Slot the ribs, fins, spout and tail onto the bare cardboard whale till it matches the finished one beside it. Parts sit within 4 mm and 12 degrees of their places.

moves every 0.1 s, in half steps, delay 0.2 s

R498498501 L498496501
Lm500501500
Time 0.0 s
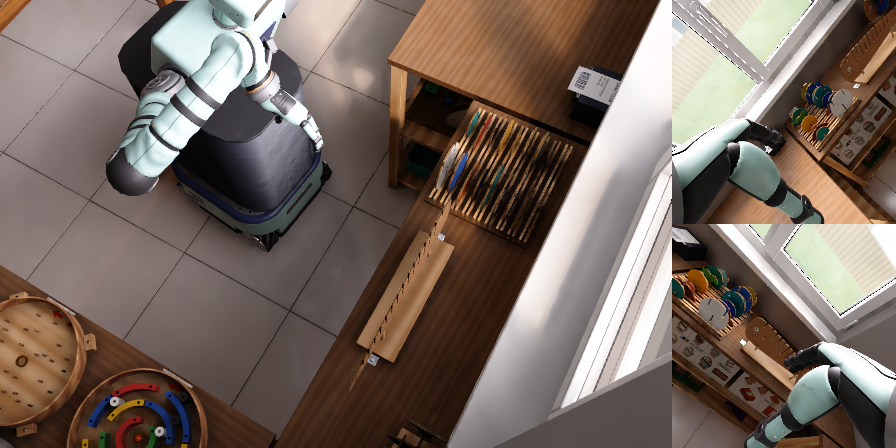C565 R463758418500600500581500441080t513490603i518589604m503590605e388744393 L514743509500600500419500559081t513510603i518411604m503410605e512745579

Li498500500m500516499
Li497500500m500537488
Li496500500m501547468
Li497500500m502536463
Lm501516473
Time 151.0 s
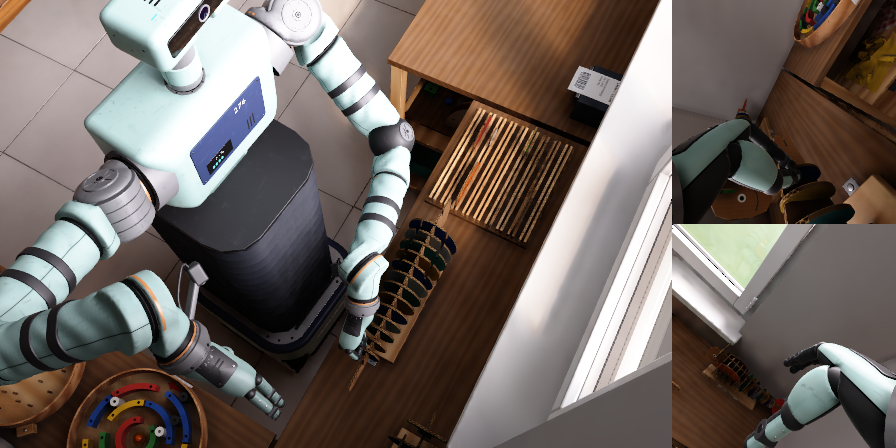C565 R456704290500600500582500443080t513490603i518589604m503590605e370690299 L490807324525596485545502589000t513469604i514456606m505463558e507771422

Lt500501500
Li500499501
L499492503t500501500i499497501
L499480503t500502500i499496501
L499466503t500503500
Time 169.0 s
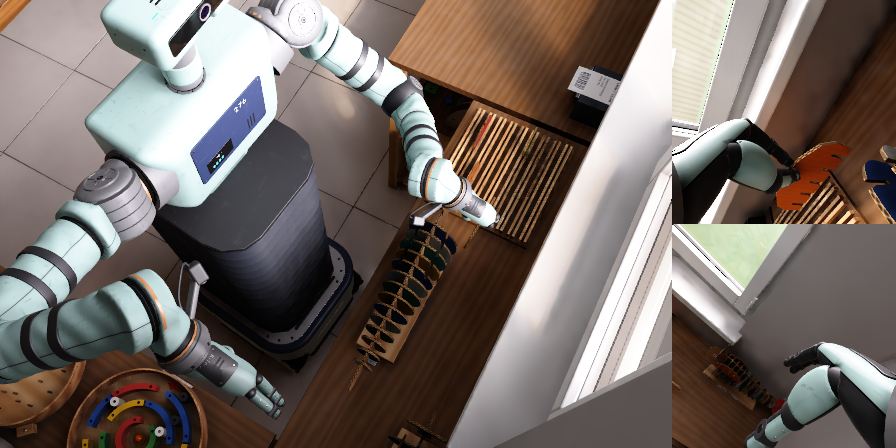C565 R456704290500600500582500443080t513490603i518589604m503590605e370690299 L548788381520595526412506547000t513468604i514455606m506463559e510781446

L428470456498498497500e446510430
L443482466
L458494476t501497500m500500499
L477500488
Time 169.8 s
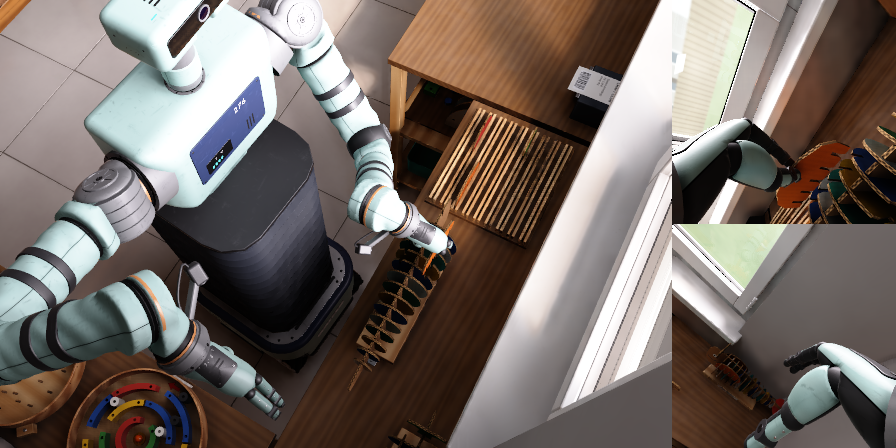C565 R456704290500600500582500443080t513490603i518589604m503590605e370690299 L528781368522594525412508546000t513468605i514455606m506463558e496784428

hold
hold
L500498504
hold
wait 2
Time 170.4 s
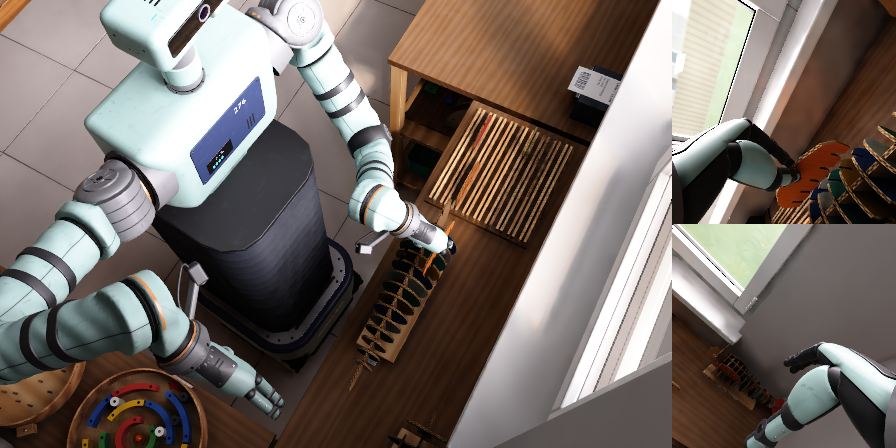C565 R456704290500600500582500443080t513490603i518589604m503590605e370690299 L528782368522594525412508546000t513468605i514455606m506463558e496784429

L499500503499496498500
L499504503498492497500
L501510506493494500500t502496499
L503514510487498505500
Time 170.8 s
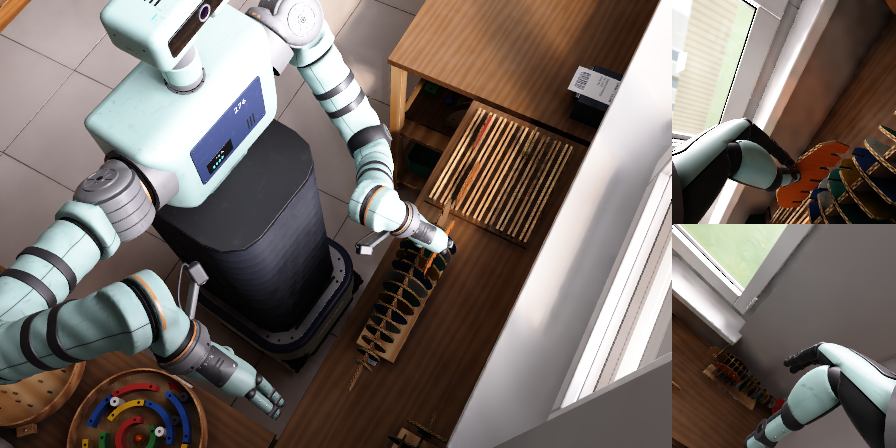C565 R456704290500600500582500443080t513490603i518589604m503590605e370690299 L528782368522594525411510544000t513468605i514455606m506463558e496784429

L504516511486500508500
L503512510488500507500
L501506506
hold
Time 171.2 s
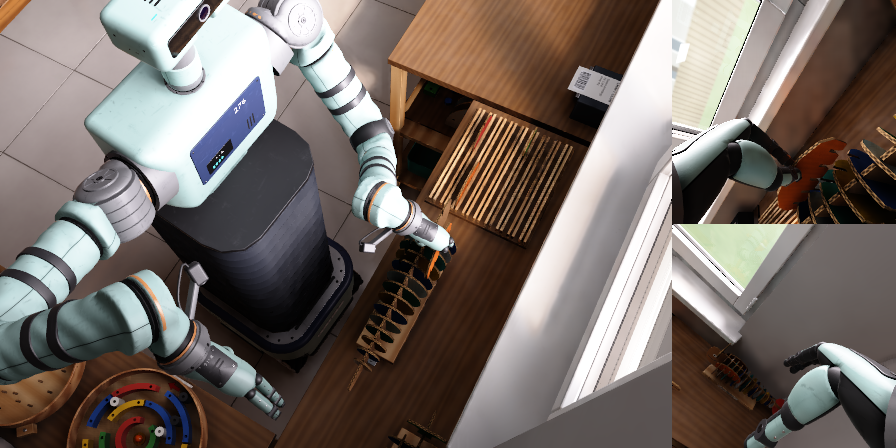C565 R457703290500600500582500443080t513490603i518589604m503590605e370690299 L529786369518597517410510542000t514468605i514455606m506463558e498786434

hold
hold
hold
hold
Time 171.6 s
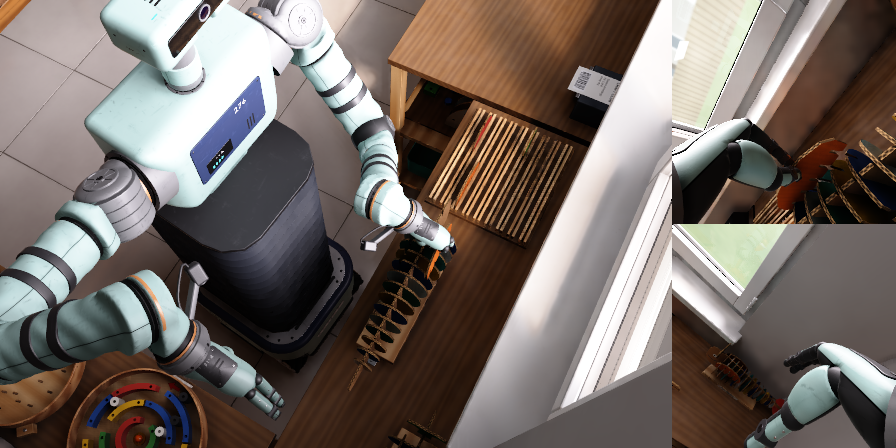C565 R456704290500600500582500443080t513490603i518589604m503590605e370690299 L529786369518597516410510542000t514468605i514455606m506463558e498786435

L501498502500508507500
L501500502500512512500
L500506504500508507500e516494512
L500512504
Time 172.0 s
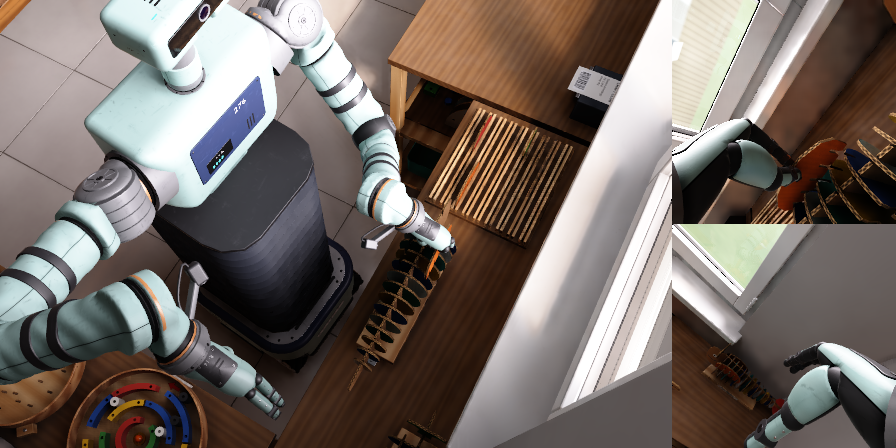C565 R456704290500600500582500443080t513490603i518589604m503590605e370690299 L529787369514598515411506546000t514468605i514455606m506463558e499785435

L499514503
L499514503
L499510503
L499506503t500496499i500503499
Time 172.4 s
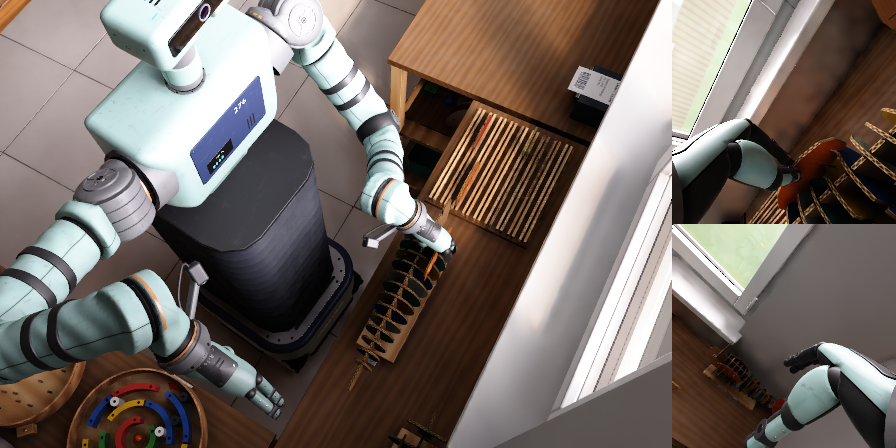C565 R456704290500600500582500443080t513490603i518589604m503590605e370690299 L529790369514598515412505547000t514468605i514455606m506463558e501785438

L500502504
hold
L500504504
L499512503
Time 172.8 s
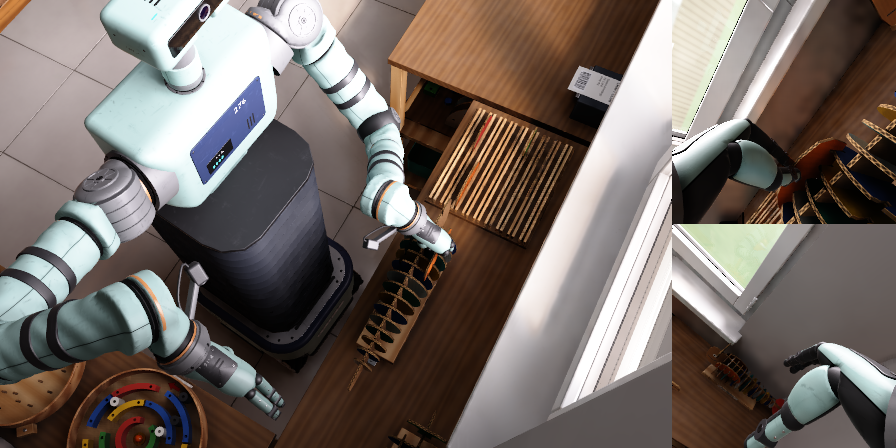C565 R456704290500600500582500443080t513490603i518589604m503590605e370690299 L529792369514598515412505547000t513468605i514454606m506463558e501785439

hold
L498500501
L497500499503500498500
L496502498507500496500
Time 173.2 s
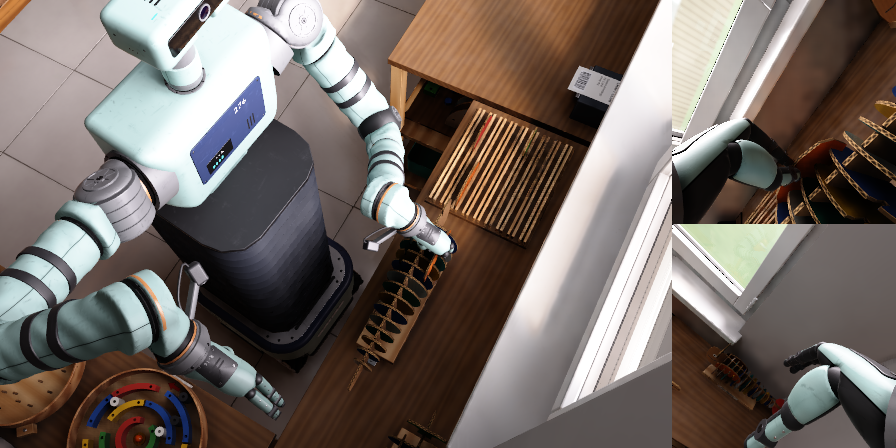C565 R456704290500600500582500443080t513490603i518589604m503590605e370690299 L529794369514598515412505547000t513468605i514454606m506463558e502786440

L495502496509500495500
L496502498510500494500
L497502499509500495500
L498504501507500496500
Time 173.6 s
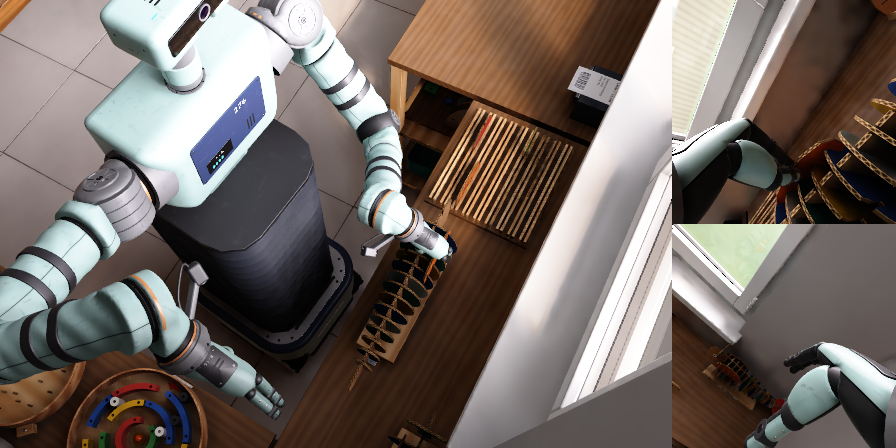C565 R456704290500600500582500443080t513490603i518589604m503590605e370690299 L528795368517596522412505548000t513468605i514454606m506463558e501785437

hold
hold
hold
L499508503
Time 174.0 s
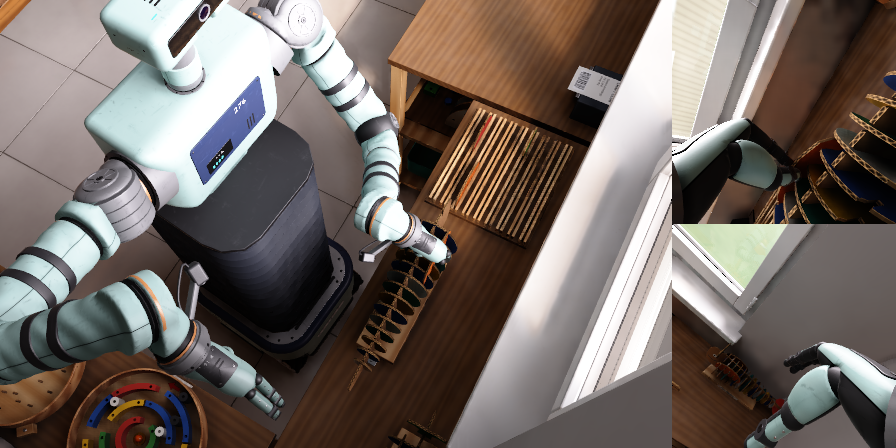C565 R456704290500600500582500443080t513490603i518589604m503590605e370690299 L528795368519595525412505548000t513468605i514454606m506463558e500785436

L500516504
L502510503
hold
hold
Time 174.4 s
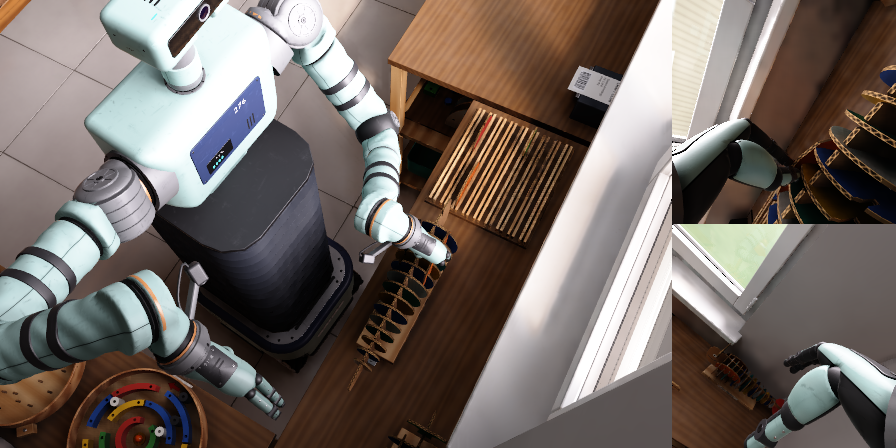C565 R456704290500600500582500443080t513490603i518589604m503590605e370690299 L528798368519595525412505548000t513467605i514454606m506463558e501785438

hold
L499500503t500498499i500502499
Lt501500500i500501500
L499498503t500501500i500499500
L499492503t500502500i500498500
L499480503t500503500i500498500e503494494
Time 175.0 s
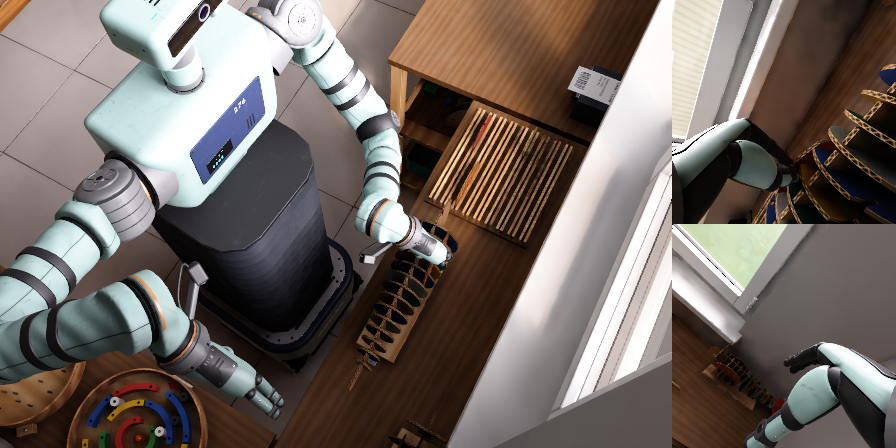C565 R456704290500600500582500443080t513490603i518589604m503590605e370690299 L528798368519595525412505548000t513468605i513453606m506463558e501785438

L500466504t500503500i499497500
L504452511t500504500i499495500m500500502
L507444524502500499500
L520462551
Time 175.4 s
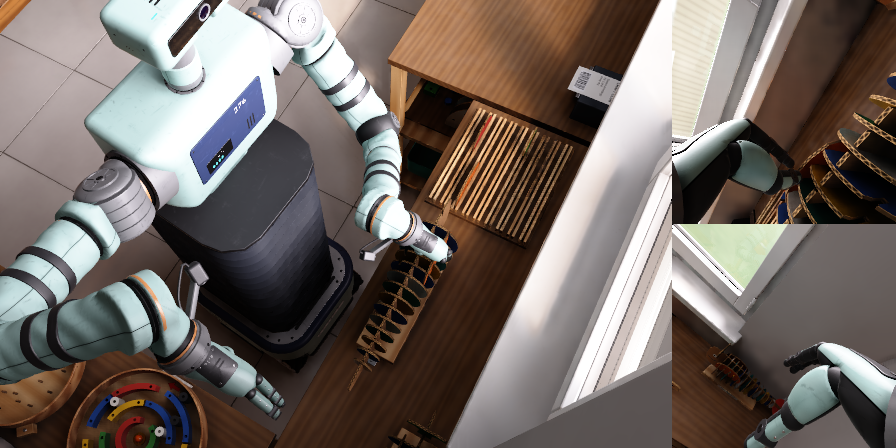C565 R456704290500600500582500443080t513490603i518589604m503590605e370690299 L529792369518595525412505548002t513471605i513450606m506463558e500785436

L532486576501500502500m500500502e512514553
L539500591e522512575
L540508593503502501500e523508584
L539516591504502502500m500500501e521502589
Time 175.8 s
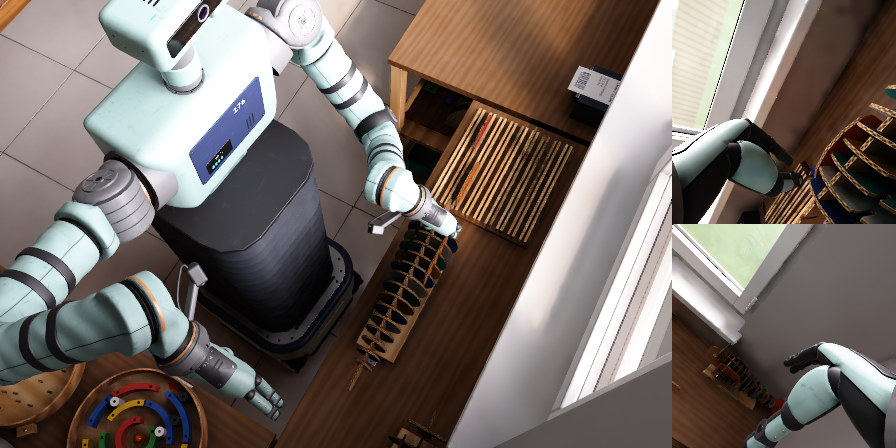C565 R456704290500600500582500443080t513490603i518589604m503590605e370690299 L535787383518595525412504548005t513473605i513448606m506463561e501788445

L536524586i500501500e521494596
L532538579e520486604
L530552573501500502500e514480605
L528562569e506478598
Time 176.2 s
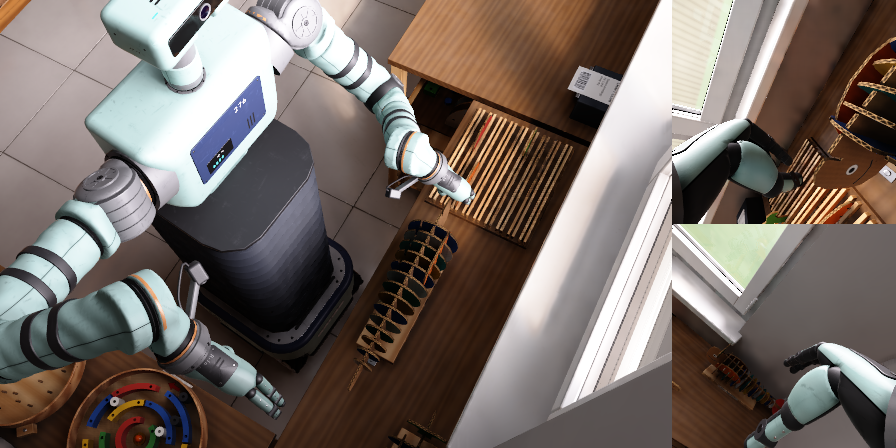C565 R456704290500600500582500443080t513490603i518589604m503590605e370690299 L542794402517595526413502549005t513473605i513448606m506463562e505787467

L526566566501500502500e501476590
L526564561501500502500
L524558553
L516548539
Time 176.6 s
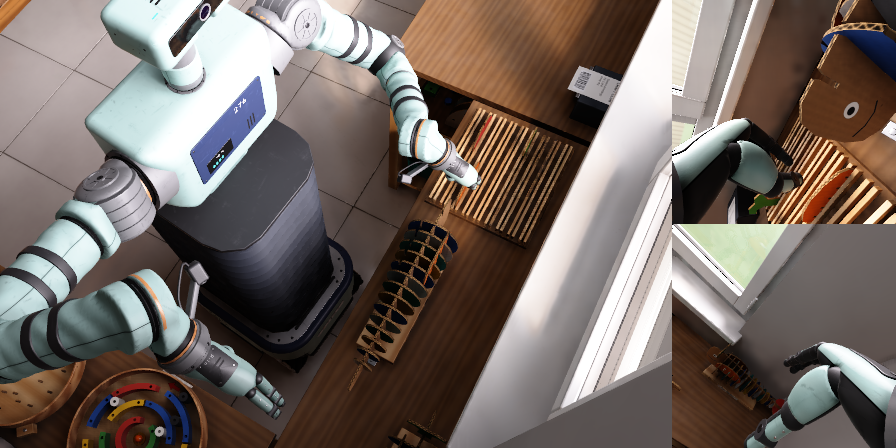C565 R457703290500600500582500443080t513490603i518589604m503590605e370690299 L548808416516595527413500549005t513473605i513448606m506463562e505782487

L509536527
L504518514
L500504504
hold
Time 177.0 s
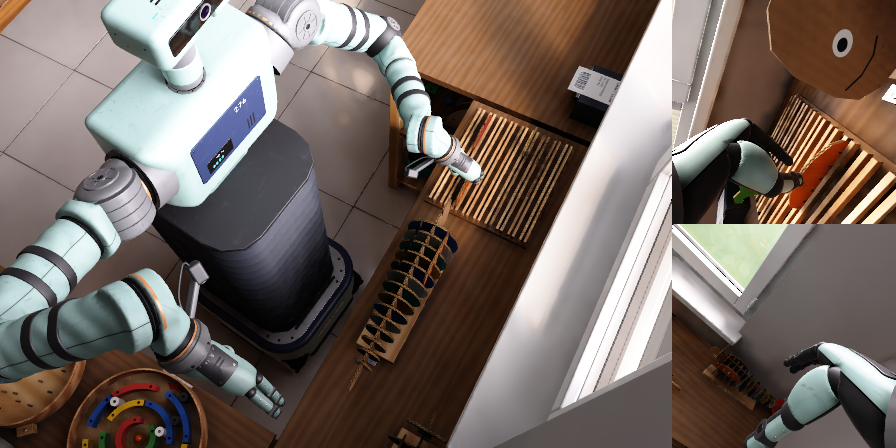C565 R457703290500600500582500443080t513490603i518589604m503590605e370690299 L551817422516595527413500549005t513473605i513448606m506463562e503780494

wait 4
L497496499
hold
L498498501
hold
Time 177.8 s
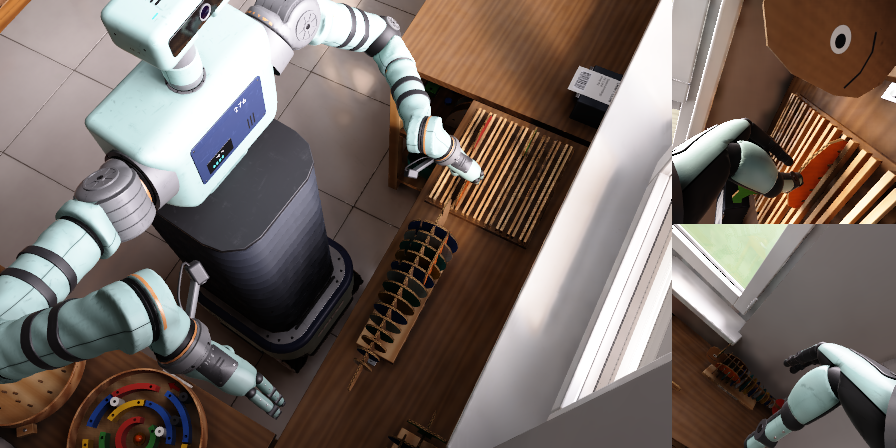C565 R457703290500600500582500443080t513490603i518589604m503590605e370690299 L551817422516595527413500549005t513473605i513448606m506463562e503780494

L499500503t500496500i501505500
L498508501501500502500t500494500i501507500
L498516501i501508499
L499518503498500501500t500494500i501507499
L500514504t500494500
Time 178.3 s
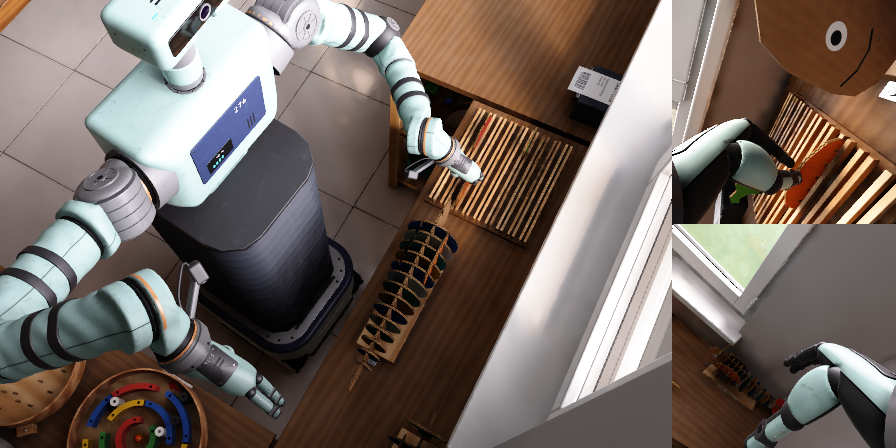C565 R457703290500600500582500443080t513490603i518589604m503590605e370690299 L551819422515595528413499549000t513469605i514454606m506463562e503780493

L499508503t501496498i501505498m500500499
L499500503m500500498
L501486502m500500497
L501466502
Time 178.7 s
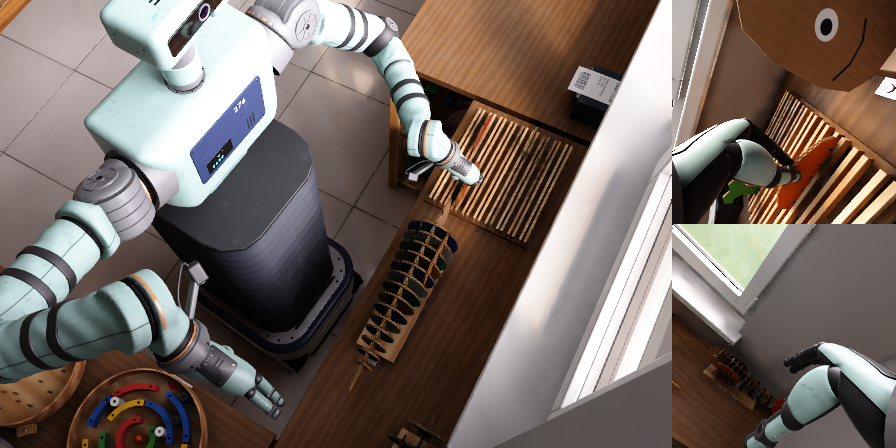C565 R456703290500600500582500443080t513490603i518589604m503590605e370690299 L551821422515595527413500549000t513468605i514456606m506463561e502780494

L498442501e514488496
L497422499e518486492
L494406494e521492481
L488396486e525498463
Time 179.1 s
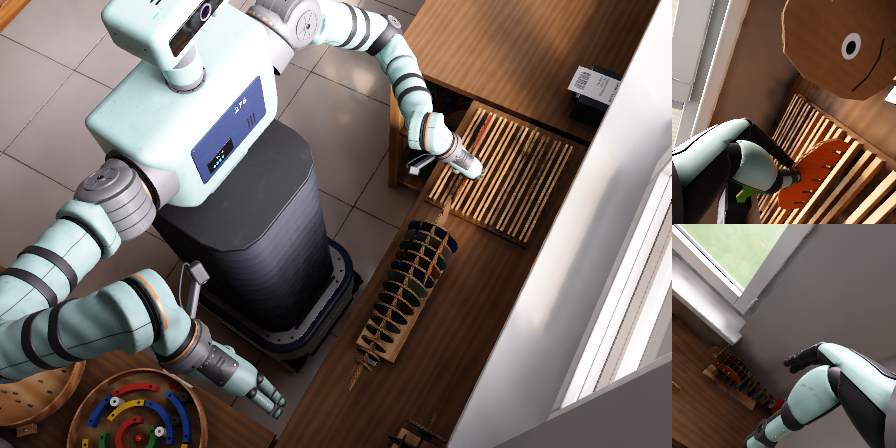C565 R457703290500600500582500443080t513490603i518589604m503590605e370690299 L551809422515595527413500549000t513469604i514456605m506463559e505778493

L478396474e526506441
L468404461502498499500e524512417
L457420449501498497500
L449434435498498497500e535490408
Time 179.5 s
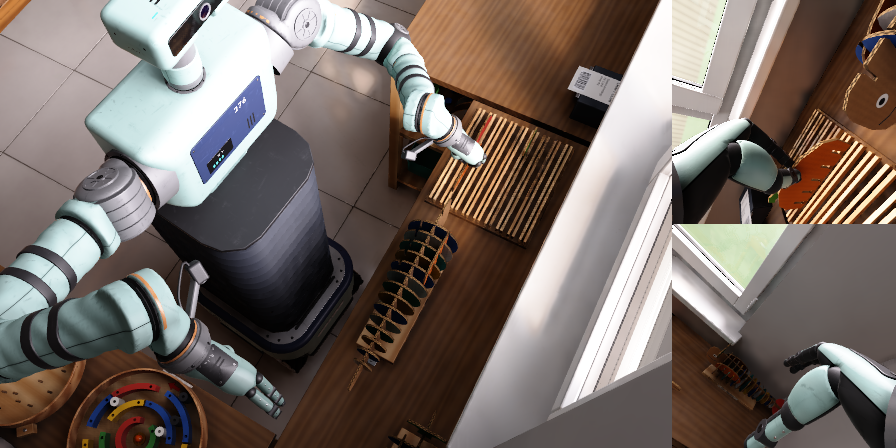C565 R457703290500600500582500443080t513490603i518589604m503590605e370690299 L547788417515595527413500549000t513469604i514456605m506463559e510779482

L439456422497500495500e590410444
L434480418500500496500e613358451
L432496422501498497500e591352425
L432500422499496498500e557368398
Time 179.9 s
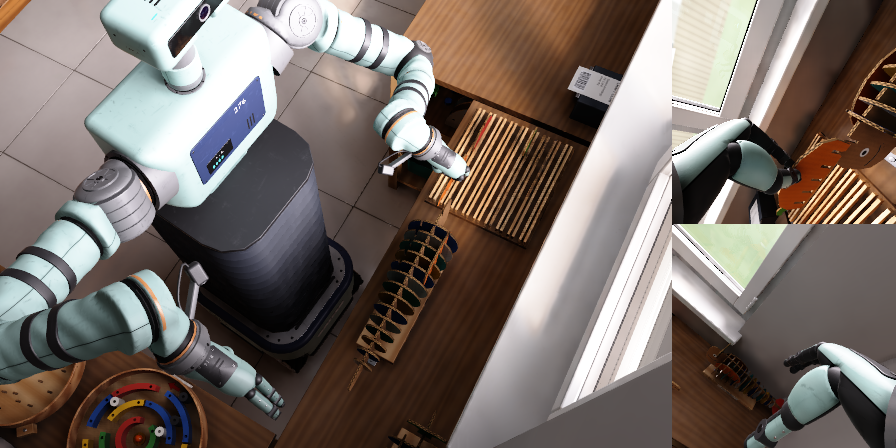C565 R456703290500600500582500443080t513490603i518589604m503590605e370690299 L534779400519595526413504549000t513469604i514456605m506463559e526764467

L432500422499496498500e528388385
L434502425498498497500e507406383
L447506440e490440407
L463510456e486470436
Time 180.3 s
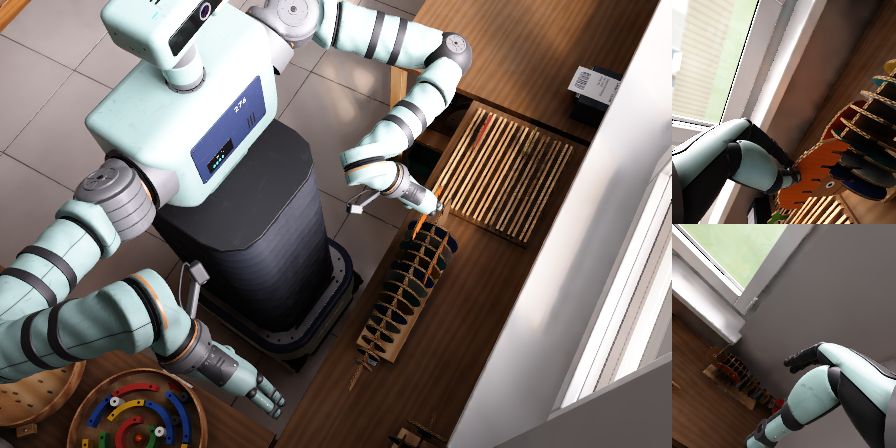C565 R456704290500600500582500443080t513490603i518589604m503590605e370690299 L520780382522594526412507547000t513469604i514456605m506463559e534737442

L481508479
L494502497
hold
hold
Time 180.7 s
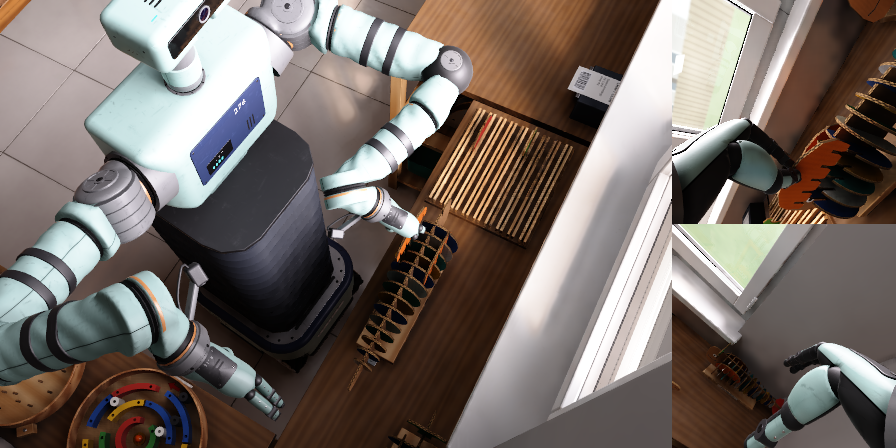C565 R456704290500600500582500443080t513490603i518589604m503590605e370690299 L515782375522594526412507547000t513469604i514456605m506463559e532733433

hold
hold
L499502503499498498500i500503499m500500499
L501508502e497496495
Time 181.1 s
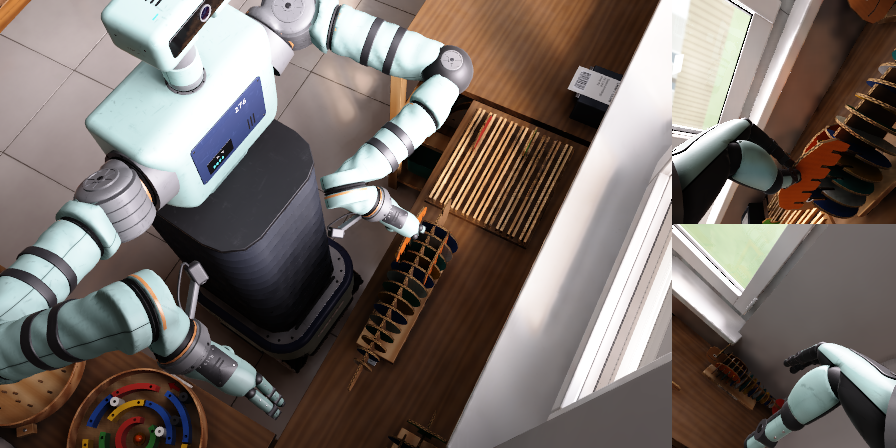C565 R456704290500600500582500443080t513490603i518589604m503590605e370690299 L515782375522594526412507547000t513469604i514456605m506463559e532733433

L501514502499498498500e498500497
L499520503e496512498
L499522503e499510498
L499518503e499508498
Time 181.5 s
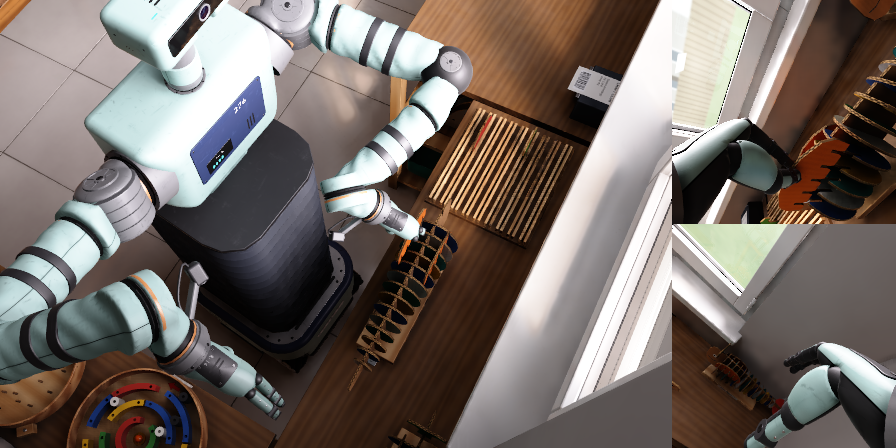C565 R456704290500600500582500443080t513490603i518589604m503590605e370690299 L516785375522594526412508546000t513469604i514456605m506463558e532733432

L499510503e498508501
Le498504501
hold
L498498504
